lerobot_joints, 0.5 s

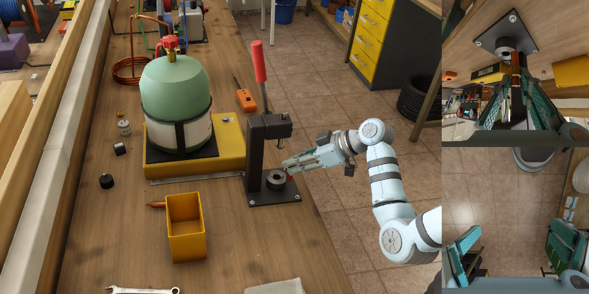R joints 70 0 45 0 -115 0, 553 -212 226, 0 0 -100, 0 100 0, 120. L joints 12 19 108 -22 -92 50, 436 439 131, 40 65 -65, -84 55 3, 21. Torso joints 487. Camera -258 717 804, 76 -9 -65, -14 -99 -2
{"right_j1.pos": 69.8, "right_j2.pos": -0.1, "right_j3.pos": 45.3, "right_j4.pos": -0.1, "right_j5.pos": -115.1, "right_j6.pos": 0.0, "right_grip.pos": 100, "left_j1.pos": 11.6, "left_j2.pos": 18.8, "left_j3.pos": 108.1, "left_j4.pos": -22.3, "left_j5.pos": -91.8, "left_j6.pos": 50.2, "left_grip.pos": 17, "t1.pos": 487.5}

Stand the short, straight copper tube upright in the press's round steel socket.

{"right_j1.pos": 69.7, "right_j2.pos": 0.1, "right_j3.pos": 45.6, "right_j4.pos": 0.1, "right_j5.pos": -115.3, "right_j6.pos": -0.1, "right_grip.pos": 100, "left_j1.pos": 16.0, "left_j2.pos": 20.3, "left_j3.pos": 97.8, "left_j4.pos": -19.6, "left_j5.pos": -83.3, "left_j6.pos": 49.6, "left_grip.pos": 0, "t1.pos": 487.5}
